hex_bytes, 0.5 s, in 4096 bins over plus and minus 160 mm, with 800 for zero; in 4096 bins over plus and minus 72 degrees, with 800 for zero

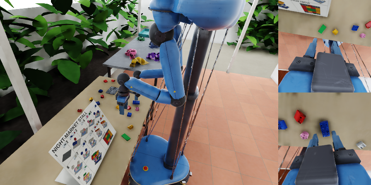R 16 825 1176, 0 100 0, 1 0 100, 48. L -67 663 795, 0 100 0, 28 0 96, 50. Base. Camera 898, 3 55 83, 100 -5 0

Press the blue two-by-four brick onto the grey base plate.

7F480A8D78047FF7FB7DA800800800800800800782800800800
